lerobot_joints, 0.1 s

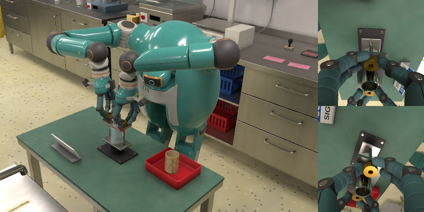R joints 92 45 -63 106 96 -91 -114, 408 -40 156, -3 11 -99, -97 -25 0, 20, tips 0 -21 145, 12 10 144, -12 22 146. L joints 111 51 -89 105 -71 72 63, 421 52 156, -2 -12 -99, 98 -18 0, 19, tips 0 20 144, 12 -10 143, -12 -22 146. Torso joints 478. Base. Camera 1246 704 763, -76 -47 -46, -54 84 3
{"right_j1.pos": 91.7, "right_j2.pos": 45.2, "right_j3.pos": -63.3, "right_j4.pos": 106.0, "right_j5.pos": 96.1, "right_j6.pos": -91.2, "right_j7.pos": -114.3, "right_grip.pos": 16, "right_thumb_x.pos": 0.0, "right_thumb_y.pos": -21.1, "right_thumb_z.pos": 144.6, "right_index_x.pos": 11.5, "right_index_y.pos": 9.9, "right_index_z.pos": 143.9, "right_middle_x.pos": -11.5, "right_middle_y.pos": 22.1, "right_middle_z.pos": 146.4, "left_j1.pos": 110.7, "left_j2.pos": 51.3, "left_j3.pos": -89.4, "left_j4.pos": 105.3, "left_j5.pos": -71.1, "left_j6.pos": 71.6, "left_j7.pos": 62.8, "left_grip.pos": 15, "left_thumb_x.pos": 0.0, "left_thumb_y.pos": 20.2, "left_thumb_z.pos": 143.9, "left_index_x.pos": 11.5, "left_index_y.pos": -9.8, "left_index_z.pos": 143.4, "left_middle_x.pos": -11.5, "left_middle_y.pos": -21.7, "left_middle_z.pos": 146.5, "t1.pos": 477.6, "forward.pos": 0.0, "left.pos": 0.0, "turn_left.pos": 0.0}

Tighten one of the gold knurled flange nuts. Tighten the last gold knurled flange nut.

{"right_j1.pos": 92.5, "right_j2.pos": 43.0, "right_j3.pos": -63.5, "right_j4.pos": 101.6, "right_j5.pos": 98.3, "right_j6.pos": -93.7, "right_j7.pos": -145.2, "right_grip.pos": 18, "right_thumb_x.pos": 0.0, "right_thumb_y.pos": -20.6, "right_thumb_z.pos": 144.5, "right_index_x.pos": 11.5, "right_index_y.pos": 17.5, "right_index_z.pos": 146.0, "right_middle_x.pos": -11.5, "right_middle_y.pos": 20.0, "right_middle_z.pos": 146.4, "left_j1.pos": 113.9, "left_j2.pos": 52.0, "left_j3.pos": -92.7, "left_j4.pos": 108.8, "left_j5.pos": -73.0, "left_j6.pos": 68.0, "left_j7.pos": 94.8, "left_grip.pos": 16, "left_thumb_x.pos": 0.0, "left_thumb_y.pos": 21.6, "left_thumb_z.pos": 144.4, "left_index_x.pos": 11.5, "left_index_y.pos": -15.3, "left_index_z.pos": 145.4, "left_middle_x.pos": -11.5, "left_middle_y.pos": -19.2, "left_middle_z.pos": 146.5, "t1.pos": 477.4, "forward.pos": 0.1, "left.pos": -0.1, "turn_left.pos": 0.0}
